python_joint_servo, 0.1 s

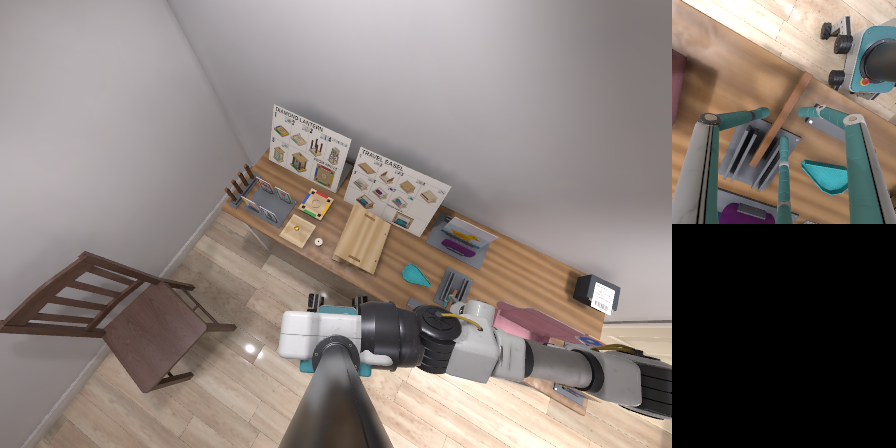R joints 47 102 -129 129 11 -32 11, 112 -462 43, 5 -1 -100, 47 88 2, 50, tips 0 -31 200, 27 16 200, -27 16 199. Torso joints 537. Base. Camera 26 -9 1236, 36 3 -93, 6 -100 -1
arm.servo_j([0.829, 1.782, -2.257, 2.260, 0.188, -0.560, 0.198])
arm.gripper.move(0.050)
arm.move_thumb(0.000, -0.031, 0.200)
arm.move_index(0.027, 0.016, 0.200)
arm.move_middle(-0.027, 0.016, 0.199)
torso.move(0.537)
base.move(0.000, 0.000, 0.000)

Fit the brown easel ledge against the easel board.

arm.servo_j([0.781, 1.730, -2.246, 2.198, 0.114, -0.523, 0.294])
arm.gripper.move(0.051)
arm.move_thumb(0.000, -0.032, 0.199)
torso.move(0.536)
